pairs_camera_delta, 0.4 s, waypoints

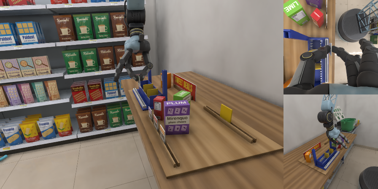R -14 -79 701, 5 100 -8, -98 3 -17, 0, tips 0 -11 175, 30 96 176, 0 9 177, -30 98 175. Camera 1126, -7 -93 -36

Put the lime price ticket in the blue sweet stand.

position x=-41 y=-16 z=+152 rotation rx=+0.2 ry=-0.1 rz=-0.1 grip=+1 thumb thumb_x=+0 thumb_y=+18 thumb_z=-9 index index_x=+0 index_y=+0 index_z=+0 middle middle_x=+0 middle_y=-29 middle_z=-17 ring ring_x=+0 ring_y=+0 ring_z=+0
